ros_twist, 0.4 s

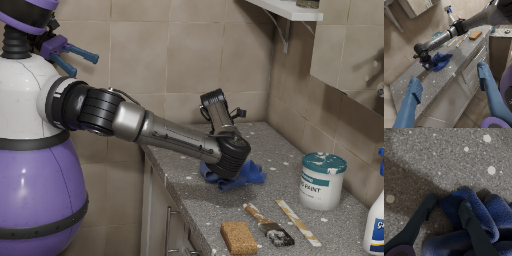R 585 -386 931, 36 -25 -90, -57 -82 0, 42. L 296 -13 1213, 13 -92 -37, -98 -8 -15, 100. Camera -1140 -1096 1674, 84 42 -33, 47 -88 7

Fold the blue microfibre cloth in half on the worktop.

right_twist: {linear: {x: -0.002, y: -0.003, z: 0.001}, angular: {x: 0.00, y: 0.01, z: 0.00}}
right_gripper: {position: 0.028}
left_twist: {linear: {x: 0.000, y: 0.000, z: 0.000}, angular: {x: 0.00, y: 0.00, z: 0.00}}
left_gripper: {position: 0.100}
